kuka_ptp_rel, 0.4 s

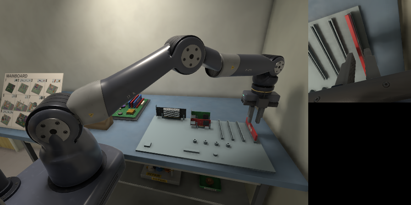R joints 57 75 22 0 84 -57, 424 -565 74, 0 2 -100, -1 -100 -2, 18. Torso joints 539. Base. Camera -183 -334 424, 86 28 -42, 27 -96 -7

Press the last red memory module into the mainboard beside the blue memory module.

PTP_REL {A1 0.05, A2 -0.07, A3 0.81, A4 0.00, A5 -0.74, A6 -0.05}
